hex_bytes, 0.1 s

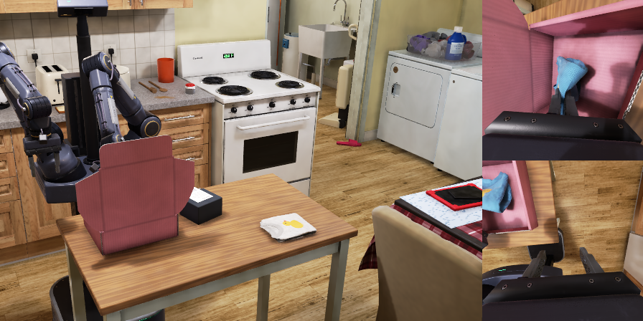R -638 723 1595, 0 100 0, -87 0 -50, 67. L -370 842 1604, 30 78 -55, -38 62 68, 6. Base. Camera 943, 1 38 92, 100 -3 0

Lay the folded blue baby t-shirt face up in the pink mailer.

80080080080080080065380985880A7B28057F8F14800800800
